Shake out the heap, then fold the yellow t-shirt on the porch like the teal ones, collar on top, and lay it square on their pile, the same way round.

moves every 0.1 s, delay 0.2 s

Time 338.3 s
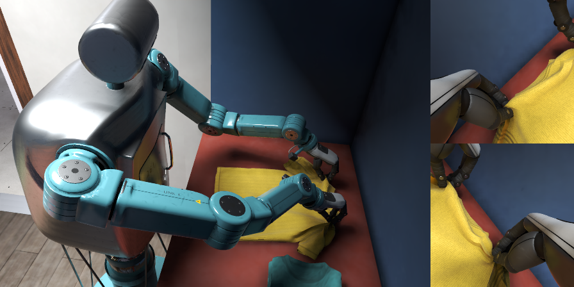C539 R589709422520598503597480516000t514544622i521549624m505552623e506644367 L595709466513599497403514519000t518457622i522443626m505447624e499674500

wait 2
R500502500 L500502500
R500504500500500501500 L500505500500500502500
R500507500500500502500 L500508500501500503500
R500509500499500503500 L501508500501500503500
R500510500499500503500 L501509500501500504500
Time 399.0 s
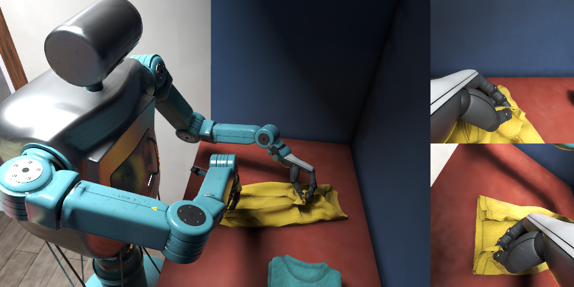C539 R509711430481594473555533577000t516546621i522557625m504553623e487638356 L571705440504569428400500495000t514458622i520445624m505446624e479684502

R500506504497500502500e498509512 L500511506497498500500
R501505504498500501500e497509510 L500511506497499500500t506469483
R500503503500500499500t503520490i498481491m501494497e497509503 L500507504t504476489i499518492m500507497
R500500502503500498500t501503499i499493497m501501500e497509496 L500503502t502494498i500505498m499500500
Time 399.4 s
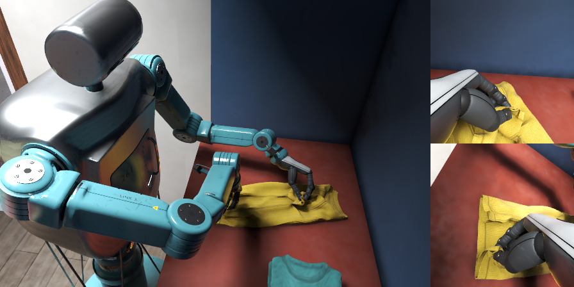C539 R509713432478592469554538575000t516546621i522557625m504553623e486643361 L572710443506565424400500492000t514458622i520445624m505446624e477685503

R501499501504500497500t500488503i500503500m500508502e496509493 L500500501t501508502i502495501m500493502
R501499501504500497500i501502500m500506502 L500499502i503497501m500494502
R500499501503500497500t500482503i501508500m500510501e496509494 Lt501513502i502491501m500490501
R500499501503500498500t500493501i500503500m500503500 L500501501t500506501i501497500m500497500
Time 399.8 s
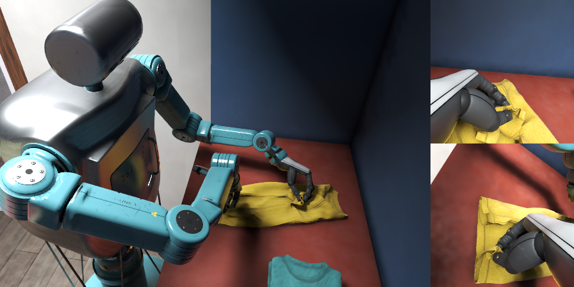C539 R509713433481594473555534577002t515541623i521558625m504558625e484647360 L572711444506564424400500492004t515461623i520442625m504442625e476684504

R501499501503500498500t500492500i500507500m500506500 L500500501t500507500i500493500m500494500
R501499501504500497500t500499500i500502500m500501500 L500500502t500501500i500499500m500499500
R500499501504500497500t500494500i500507500m500507500 Lt500506500i500493500m500494500
R500499501503500498500t500498500i500502500m500502500 L500500501t500502500i500498500m500498500
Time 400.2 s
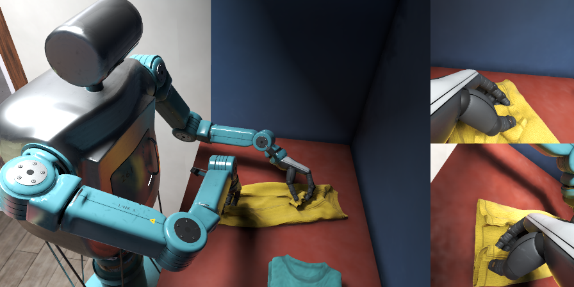C539 R510713434484596477556528578021t515529624i521564625m504565625e483649358 L571711445506564424400500492021t515471624i521436625m504435625e476684504

R501499501503500498500t500494500i500506500m500506500 L500500501t500507500i500493500m500493500
Rm500504500
R500500500501500499500t500496500 L500500501
hold
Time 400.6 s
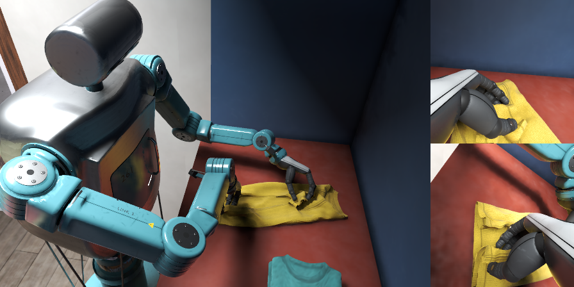C539 R510713435487597481557523579029t515525624i521568625m504569625e482650355 L571711446506564424400500492028t515475624i521431625m504432625e476684504

hold
hold
R500494500501500499500t500499500i500501500m500501500e498502497 L500492504503500500500t500501500i500499500m500499500
R500488500503501499500t500497500i500503500m500503500 L500484508506501500500t500502500i500498500m500498500
R500482499504502498500 L500477512510503500500t500503500i500497500m500497500
